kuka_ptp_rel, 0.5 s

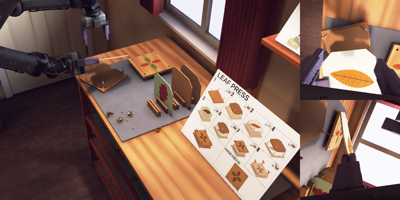R joints -48 1 -25 100 8 24 47, 240 -49 158, 94 24 -25, 8 54 84, 1. L joints -14 3 -30 118 -16 -105 -40, 281 55 204, 0 0 -100, 100 6 0, 94. Torso joints 765. Base. Camera -77 -1310 1024, 32 69 -65, 91 -42 1

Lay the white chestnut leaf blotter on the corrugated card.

R: PTP_REL {A1 3.26, A2 -6.73, A3 5.81, A4 -15.74, A5 -6.69, A6 14.90, A7 22.60}
R: GRIP(0.0)
